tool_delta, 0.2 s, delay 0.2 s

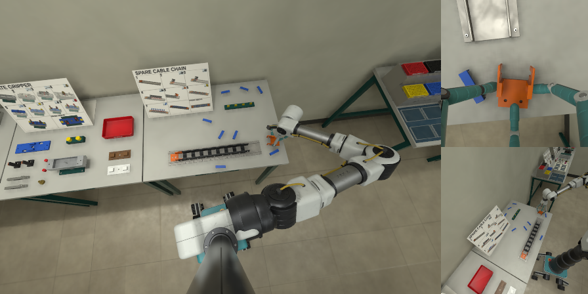R 329 1071 457, 0 100 0, 48 0 88, 44, tips 0 -35 199, 27 20 199, -14 8 196. Base. Camera 1095, -1 93 36, 100 1 0

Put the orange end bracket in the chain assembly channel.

R501499481500500500485t500512498i490484496m500500500 B500500500
